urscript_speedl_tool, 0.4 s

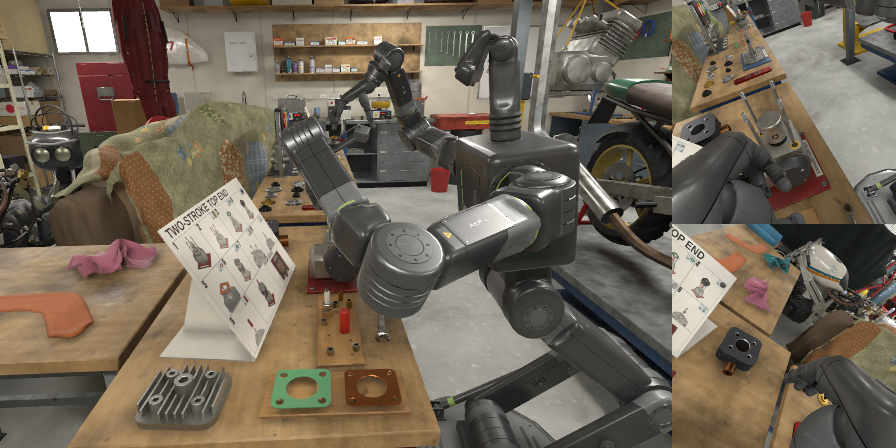R 51 121 1265, 0 100 0, -100 0 4, 96, tips 15 -12 123, 21 106 124, 4 106 125, -13 107 122, -28 104 102. L 15 272 821, 34 94 3, 9 0 -100, 13, tips 15 -26 124, 16 -64 125, 6 -44 74, -10 -40 66, -21 -39 59. Base. Camera 499, -1 33 94, 100 2 0

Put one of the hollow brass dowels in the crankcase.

speedl(in_tool([0.000, -0.001, 0.000, 0.00, 0.00, 0.00]), a=5) # right
rq_move(0) # right
set_thumb([0.000, 0.000, 0.000]) # right
set_index([0.000, 0.000, 0.000]) # right
set_middle([0.000, 0.000, 0.000]) # right
set_ring([0.000, 0.000, 0.000]) # right
set_little([0.000, 0.000, 0.000]) # right
speedl(in_tool([-0.090, -0.001, 0.240, 0.00, 0.00, 0.02]), a=5) # left
rq_move(222) # left
set_thumb([0.000, 0.000, 0.000]) # left
set_index([0.000, 0.000, 0.000]) # left
set_middle([0.000, 0.000, 0.000]) # left
set_ring([0.000, 0.000, 0.000]) # left
set_little([0.000, 0.000, 0.000]) # left
set_base([0.000, 0.000, 0.000])
